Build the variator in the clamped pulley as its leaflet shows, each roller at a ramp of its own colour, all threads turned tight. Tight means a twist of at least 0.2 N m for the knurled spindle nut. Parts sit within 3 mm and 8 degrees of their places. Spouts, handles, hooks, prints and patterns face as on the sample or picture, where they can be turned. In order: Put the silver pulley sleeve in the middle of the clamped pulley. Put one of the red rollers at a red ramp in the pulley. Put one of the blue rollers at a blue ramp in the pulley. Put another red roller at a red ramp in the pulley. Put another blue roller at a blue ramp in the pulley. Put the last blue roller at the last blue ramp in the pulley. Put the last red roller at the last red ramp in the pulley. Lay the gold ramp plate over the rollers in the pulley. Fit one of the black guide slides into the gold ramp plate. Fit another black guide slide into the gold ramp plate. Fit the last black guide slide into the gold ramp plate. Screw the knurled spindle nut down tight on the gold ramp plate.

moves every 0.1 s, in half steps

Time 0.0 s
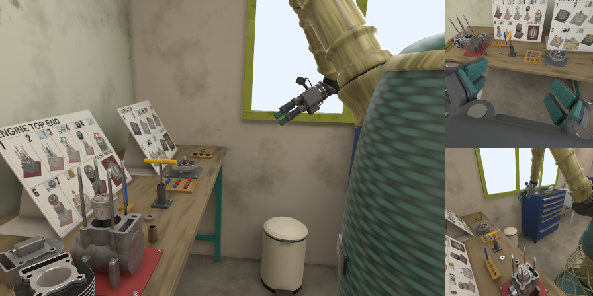C514 R553534500417554486504531595112e539423442

hold
R500494500
R500480500e500482500
R500462497e500464500
R500452497e500454497
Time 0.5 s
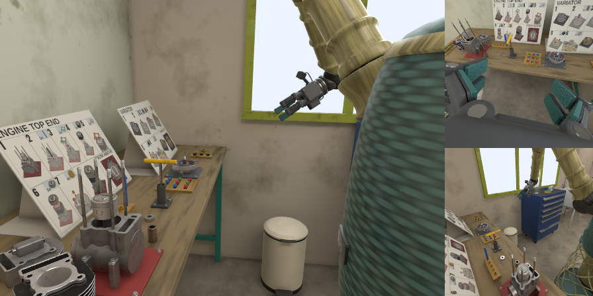C514 R553528500417554486504531595112e539419441

R500450497e499456494
R500454500e500458497
R500464500e502460504
R501480498e501470511
hold
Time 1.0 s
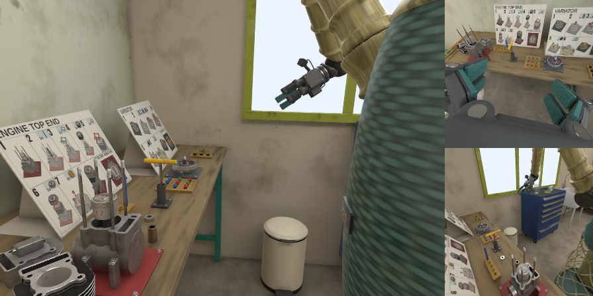C514 R553519500417554486504531595112e539408442

hold
R498498499
hold
hold
B500500502
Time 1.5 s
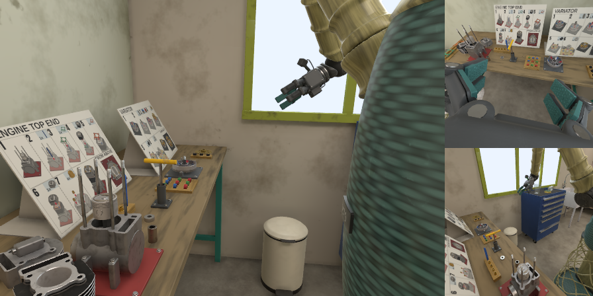C514 R553519500417554486504531595112e539408442

B500500506
B500500513
B500500520
R497498497 B500500527
B500500534
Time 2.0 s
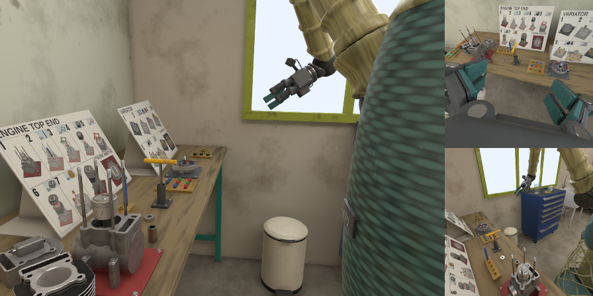C514 R540519497418554480497531595112e532408438

B500500540
B500500546
R498500499 B500500551
B500500557
R498498499 B500500562
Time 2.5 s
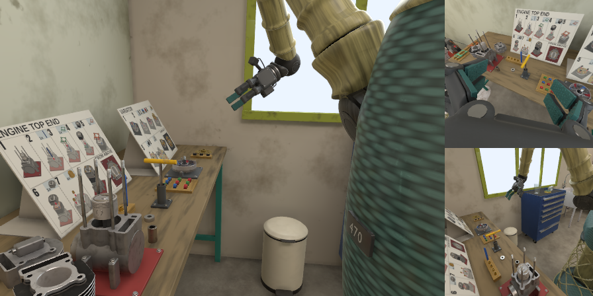C514 R508519484424554465479531593112e513408426

B500500567
R500498497 B500500570
B500500574
R500498497 B500500577
B500500580
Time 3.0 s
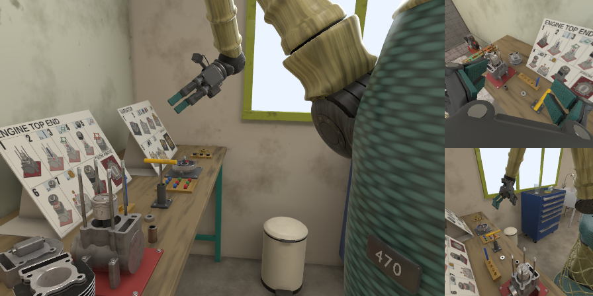C514 R467519454436554445454531583112e488408400

B500500582
B500500583
R501500498 B500500584
B500500584
B500500584
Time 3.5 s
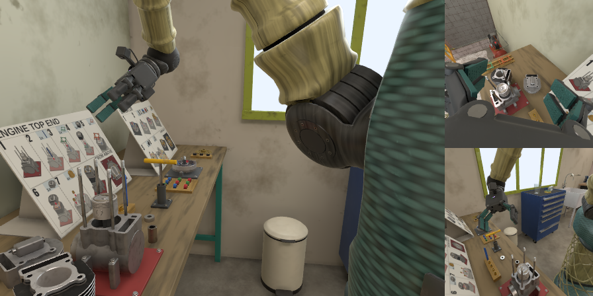C514 R433519408457554428430531565112e470408364

B500500582
B500500581
B500500579
B500500577
B500500574
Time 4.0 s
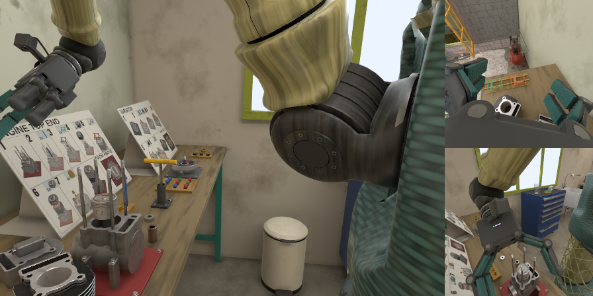C514 R415519357481554418414531541112e464408326

B500500570
B500500565
R502498501 B500500561
B500500556
R502498501 B500500551
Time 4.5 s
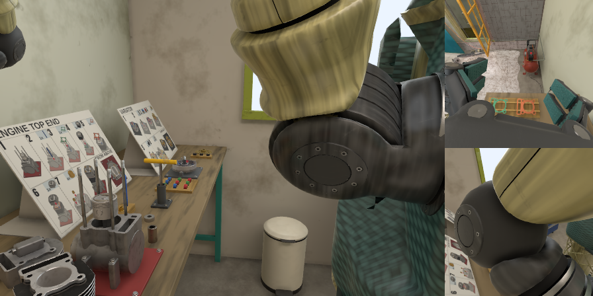C514 R413519315500554416407531520112e468408295

B500500544
B500500538
R500500503 B500500532
B500500526
B500500519
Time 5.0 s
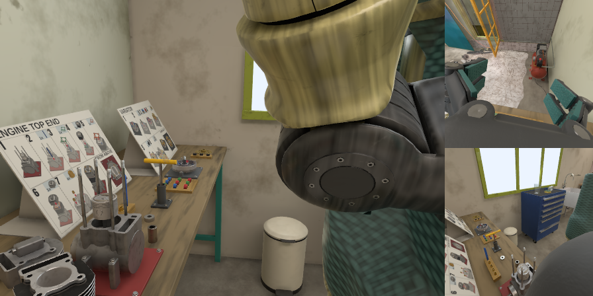C514 R415519293511554417405531508112e473408278

R502498501 B500500512
R502498504
B495500501
B486500500
B475500500
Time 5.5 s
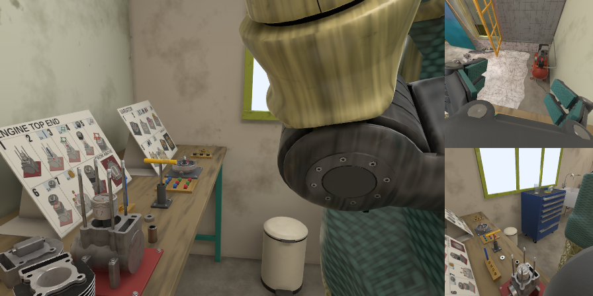C514 R417519294512554417405531506112e475408278

B465500500
B456500500
B448500500
B441500501
B437500501
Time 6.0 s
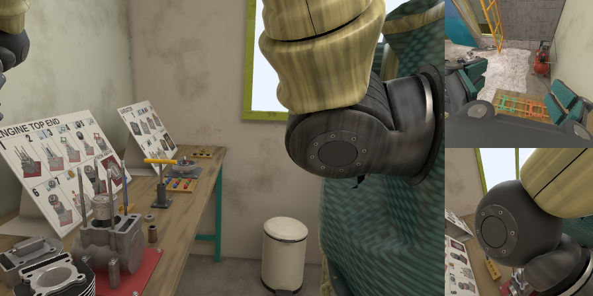C514 R424519321512554417405531506112e482408302

B434500501
B434500500
B435500500
B438500501
B443500501
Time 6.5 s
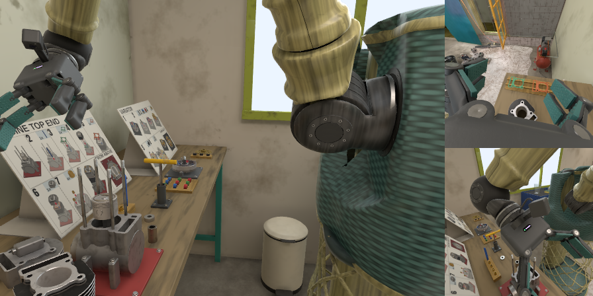C514 R434519354512554417405531506112e491408336

B450500500
B459500500
B468500500
B478500500
B489500500
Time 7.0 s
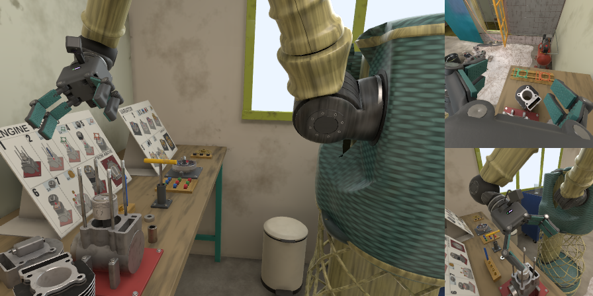C514 R439519372512554417405531506112e497408356

B497500498
B501500493
B501500487
B500500480
B500500474
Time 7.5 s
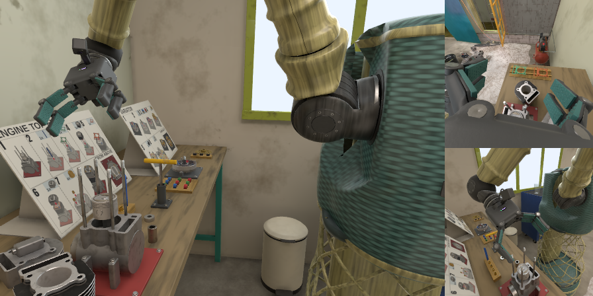C514 R437519380508554416405531510112e495408361

R500498503 B501500468
B501500462
B500500457
B500500451
R503500503 B500500446
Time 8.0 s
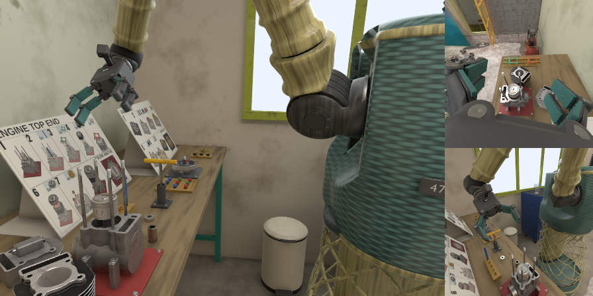C514 R435519409495554416408531525112e490408379

B500500441
B500500437
R502498501 B500500433
B500500429
B500500426
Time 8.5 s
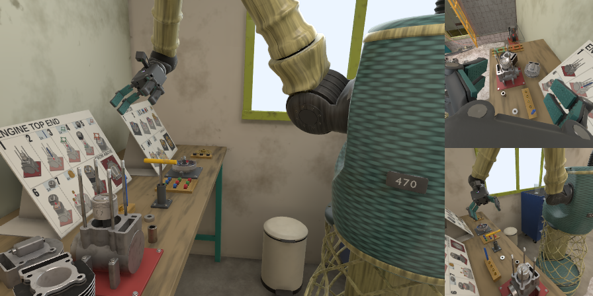C514 R442519454474554420418531548112e487408411

B500500423
B500500421
R502498501 B500500418
B500500417
B500500416
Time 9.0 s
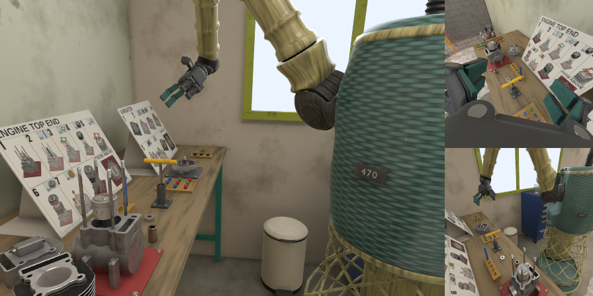C514 R464519504451554432436531570112e494408449

B500500415
B500500415
B500500416
B500500417
B500500418
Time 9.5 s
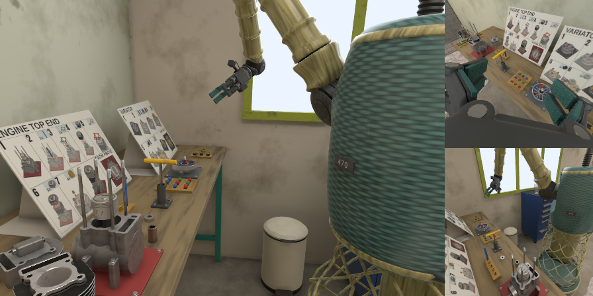C514 R503519547432554451462531587112e514408485

B500500420
B500500423
B500500425
B500500428
R500500497 B500500432
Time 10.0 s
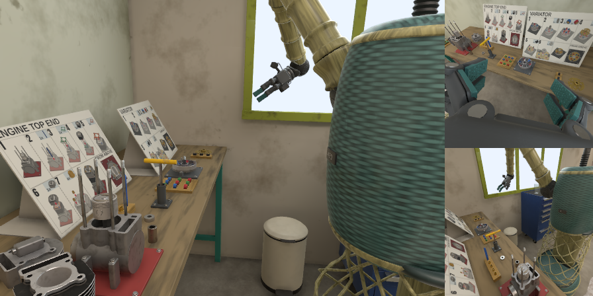C514 R547519573421554472488531594112e541408511

B500500436
B500500440
R498498499 B500500445
B500500450
B500500455
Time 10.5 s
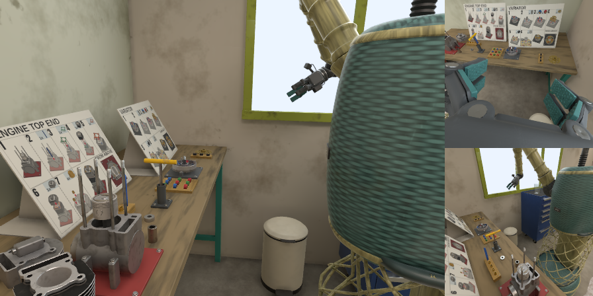C514 R584519583416554489508531595112e566408525

B500500460
R497500497 B500500466
B500500472
B500500479
R498498499 B500500485
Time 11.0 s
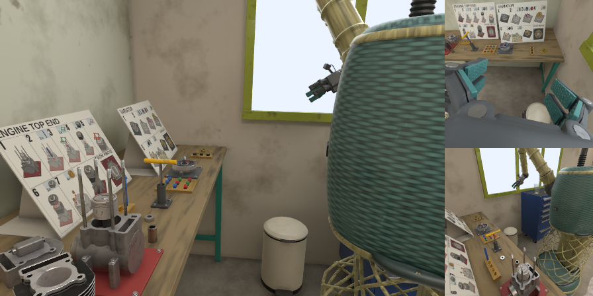C514 R603519585416554499518531593112e580408530

R496498499 B500500491
hold
hold
hold
hold
R500502497
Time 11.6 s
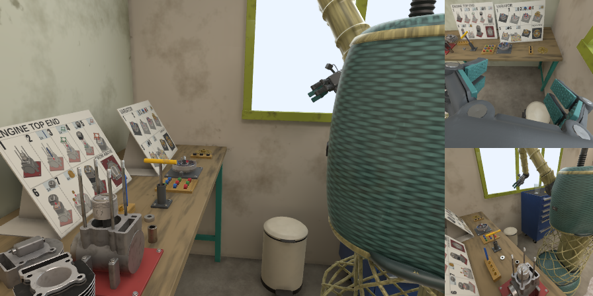C514 R604519586416554500519531593112e582408530

R497506495497498500500
R495510491493498502500
R493514489492498501500e511502509
R493518486489496501500e514500509
R491520482486494501500e515504513
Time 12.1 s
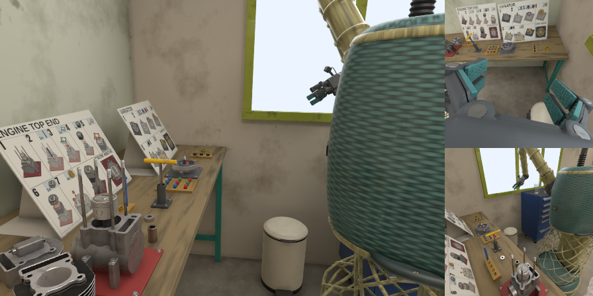C514 R603522583415553494517537591112e584408532

R491524480484494500500e516506515
R488528477483494502500e519506518
R486530473480492502500e521506522
R484532469480490502500e522508523
R479534465477488502500e524510525
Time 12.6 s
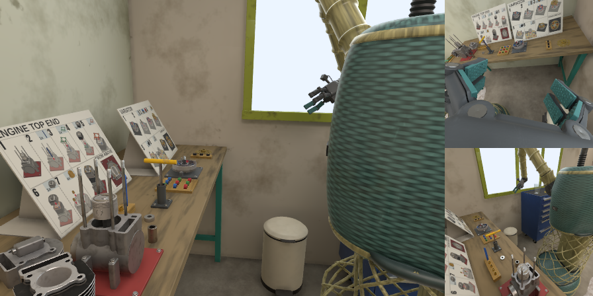C514 R599530577415549479510552585112e589410537

R473538463476488501500e525512526
R468538461476486501500e523512526
R464536458476486501500e523514526
R459536459479486501500e519514524
R452534461483486502500e515512520
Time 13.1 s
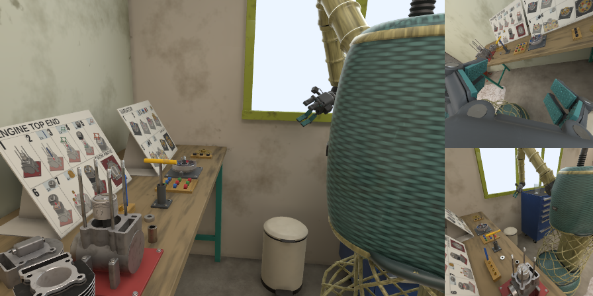C514 R590541566419541459499570571112e595414544

R444530462486488501500e510512516
R437528464489490501500e503510513
R430528466493490499500e498508509
R423526468496492499500e493506505
R417524466497494500500e487504503
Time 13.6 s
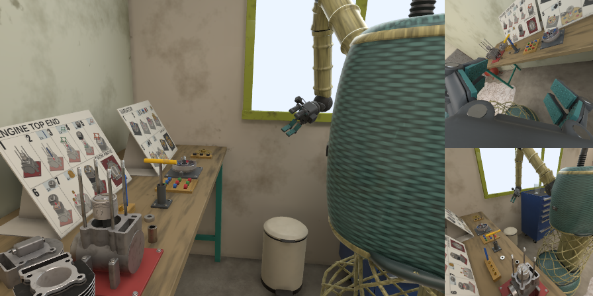C514 R572549557423535446491577563112e596417548

R412522462498494499500e486504501
R409520459498496499500e486502499
R409518454498496499500e483504499
R409516447498496499500e481504498
R407512440498496499500e483502496
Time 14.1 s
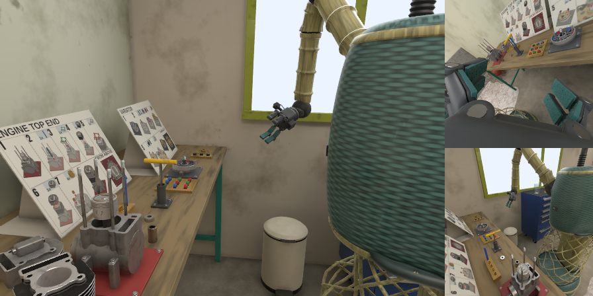C514 R547555545427534441488578561112e591418548

R407510434497496497500e484502497
R409506428497496497500e484502497
R414502422497496497500e483502496
R416500416498494496500e483502496
R420498409497494495500e483504496
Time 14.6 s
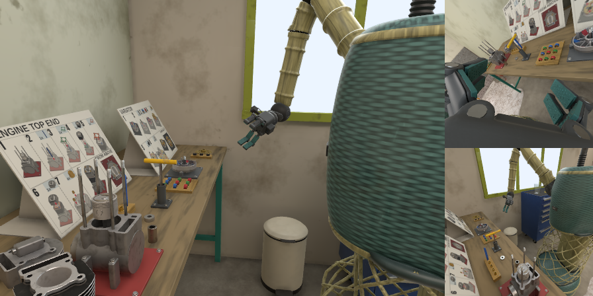C514 R523556525431534436487581558112e587419548

R425496402497494495500e481504495
R431492398497492495500e481504495
R438490393499490494500e481502495
R447492387501488493500e478502495
R460494382505486491500e477504494
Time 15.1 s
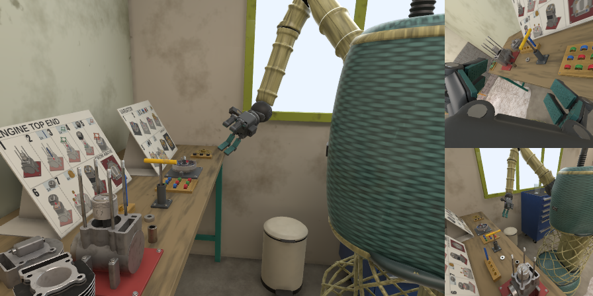C514 R504554497439537430486582555112e581421546

R471498378508482491500e475504493
R483502378512478492500e471506492
R493506378516474493500e468506489
R502508380522470495500e465506487
R510508384524470499500e463508485
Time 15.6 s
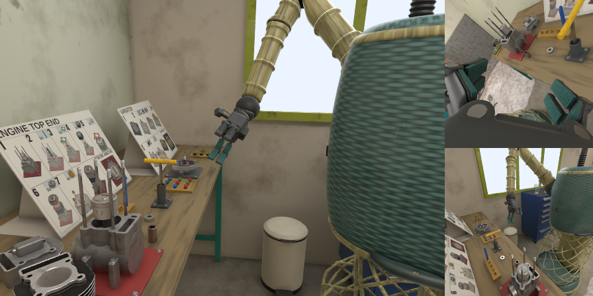C514 R500555464459551424479576562112e572422544

R513506389526470503500e461508484
R515504396526468506500e461510484
R514500400528466513500e459512484
R513500405532462521500e456514482
R507500413535456533500e454516480
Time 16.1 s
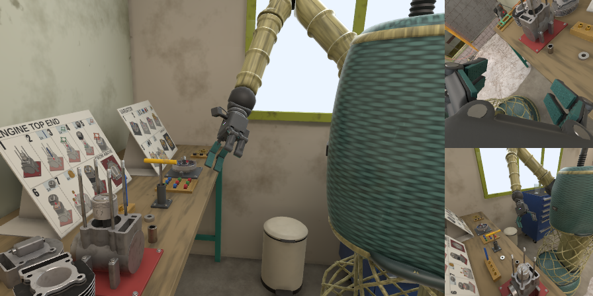C514 R503556436475568430452554569112e561425539

R494498425530454542500e454520483
R484494438525456546500e459520487
R477490445523458547500e464520491
R473486447519460549500e464522491
R469478443514464550500e464524494
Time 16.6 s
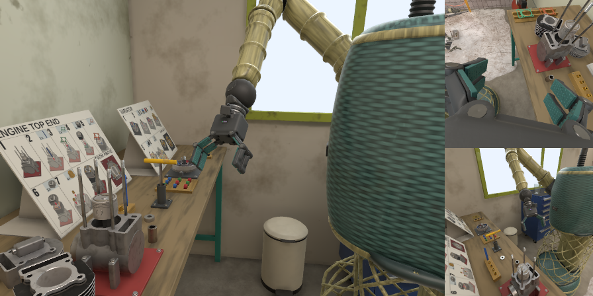C514 R498554419471573438413508549112e550429534

R464470437511468553500
R460462429508474553500e455538495
R455456422501486550500e447550495
R456456428494502539500
R460464444487518525500
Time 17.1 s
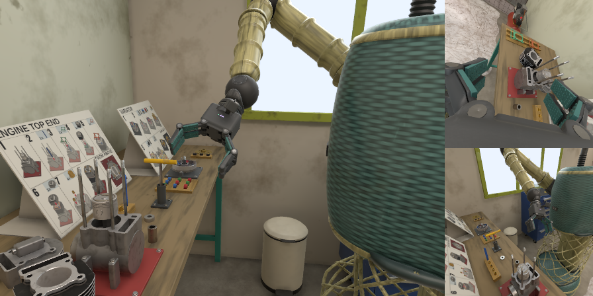C514 R487543400452560436412464533112e538438530

R465472464483528512500e447576511
R470482480480534502500e452578515
R472492490481536498500e454576509
R477498497482538493500e457572506
R482500503484538492500e461570504
